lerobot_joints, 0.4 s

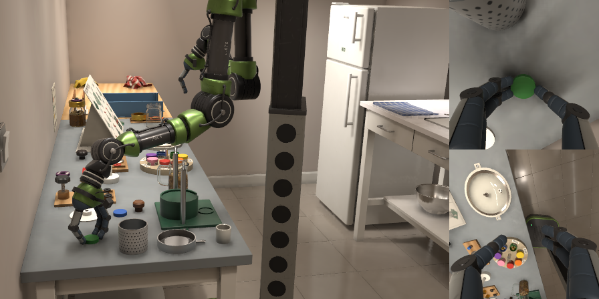R joints 59 -16 139 38 -103 127, 277 -416 263, 0 0 -100, -98 -18 0, 56, tips 0 -37 145, 12 36 147, -12 36 146. L joints 41 -1 83 -16 -45 -154, 389 516 16, 0 -2 -100, 51 86 -2, 33, tips 0 25 144, 12 -25 146, -12 -24 146. Torso joints 811. Base. Camera -129 1826 665, 12 -95 -28, -99 -13 3
{"right_j1.pos": 58.8, "right_j2.pos": -15.6, "right_j3.pos": 138.6, "right_j4.pos": 38.1, "right_j5.pos": -103.0, "right_j6.pos": 126.6, "right_grip.pos": 44, "right_thumb_x.pos": 0.0, "right_thumb_y.pos": -36.9, "right_thumb_z.pos": 145.3, "right_index_x.pos": 11.5, "right_index_y.pos": 36.1, "right_index_z.pos": 146.7, "right_middle_x.pos": -11.5, "right_middle_y.pos": 36.1, "right_middle_z.pos": 146.4, "left_j1.pos": 41.1, "left_j2.pos": -1.4, "left_j3.pos": 83.3, "left_j4.pos": -15.9, "left_j5.pos": -45.2, "left_j6.pos": -153.9, "left_grip.pos": 26, "left_thumb_x.pos": 0.0, "left_thumb_y.pos": 24.9, "left_thumb_z.pos": 144.5, "left_index_x.pos": 11.5, "left_index_y.pos": -25.4, "left_index_z.pos": 146.4, "left_middle_x.pos": -11.5, "left_middle_y.pos": -24.3, "left_middle_z.pos": 146.2, "t1.pos": 810.6, "forward.pos": 0.0, "left.pos": 0.0, "turn_left.pos": 0.0}

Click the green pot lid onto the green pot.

{"right_j1.pos": 58.9, "right_j2.pos": -15.5, "right_j3.pos": 138.6, "right_j4.pos": 38.1, "right_j5.pos": -103.1, "right_j6.pos": 126.6, "right_grip.pos": 44, "right_thumb_x.pos": 0.0, "right_thumb_y.pos": -36.2, "right_thumb_z.pos": 145.6, "right_index_x.pos": 11.5, "right_index_y.pos": 36.4, "right_index_z.pos": 146.8, "right_middle_x.pos": -11.5, "right_middle_y.pos": 35.8, "right_middle_z.pos": 147.2, "left_j1.pos": 40.7, "left_j2.pos": -2.6, "left_j3.pos": 88.8, "left_j4.pos": -14.7, "left_j5.pos": -49.5, "left_j6.pos": -155.7, "left_grip.pos": 14, "left_thumb_x.pos": 0.0, "left_thumb_y.pos": 1.3, "left_thumb_z.pos": 135.7, "left_index_x.pos": 11.5, "left_index_y.pos": -6.8, "left_index_z.pos": 140.7, "left_middle_x.pos": -11.5, "left_middle_y.pos": -7.0, "left_middle_z.pos": 140.7, "t1.pos": 810.5, "forward.pos": 0.1, "left.pos": 0.0, "turn_left.pos": 0.0}
